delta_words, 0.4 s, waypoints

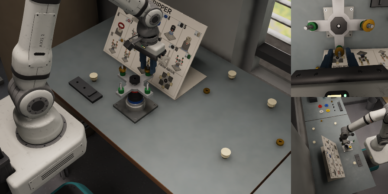R 6 914 1052, -1 100 0, -74 0 67, 33. Base. Camera 1068, 0 71 70, 100 0 0

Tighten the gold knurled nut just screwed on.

R right 0 ccw 46 B500500500
